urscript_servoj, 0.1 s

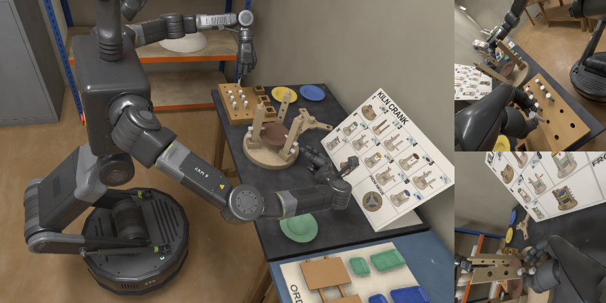R joints 64 48 -52 49 137 -76 24, 588 -288 920, -25 97 -3, 84 21 -50, 20, tips 15 29 125, 24 64 125, 6 64 125, -10 41 63, -22 39 58. L joints 86 34 -67 61 111 -93 -77, 559 189 922, 0 0 -100, 26 97 0, 8, tips 15 -36 124, 24 -59 126, 6 -58 125, -10 -40 59, -21 -40 54. Torso joints 233. Base. Camera -35 -819 1669, 35 59 -73, 91 -40 11
servoj([1.1123, 0.8328, -0.9093, 0.8536, 2.3962, -1.3212, 0.4259]) # right
rq_move(201) # right
set_thumb([0.015, 0.029, 0.125]) # right
set_index([0.024, 0.064, 0.125]) # right
set_middle([0.006, 0.064, 0.125]) # right
set_ring([-0.010, 0.041, 0.063]) # right
set_little([-0.022, 0.039, 0.058]) # right
servoj([1.4936, 0.5908, -1.1725, 1.0626, 1.9310, -1.6258, -1.3398]) # left
rq_move(234) # left
set_thumb([0.015, -0.036, 0.124]) # left
set_index([0.024, -0.059, 0.126]) # left
set_middle([0.006, -0.058, 0.125]) # left
set_ring([-0.010, -0.040, 0.059]) # left
set_little([-0.021, -0.040, 0.054]) # left
set_torso([0.233])
set_base([0.000, 0.000, 0.0000])

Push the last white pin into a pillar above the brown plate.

servoj([1.1277, 0.8296, -0.9074, 0.8269, 2.3919, -1.3442, 0.4243]) # right
rq_move(202) # right
set_thumb([0.014, 0.029, 0.125]) # right
set_middle([0.006, 0.063, 0.125]) # right
set_ring([-0.010, 0.041, 0.065]) # right
set_little([-0.021, 0.039, 0.059]) # right
servoj([1.5083, 0.5867, -1.1664, 1.0550, 1.9331, -1.6438, -1.3316]) # left
rq_move(255) # left
set_thumb([0.016, -0.044, 0.122]) # left
set_index([0.023, -0.054, 0.123]) # left
set_middle([0.006, -0.054, 0.123]) # left
set_ring([-0.010, -0.041, 0.058]) # left
set_little([-0.021, -0.041, 0.052]) # left
set_base([0.000, 0.000, 0.0003])
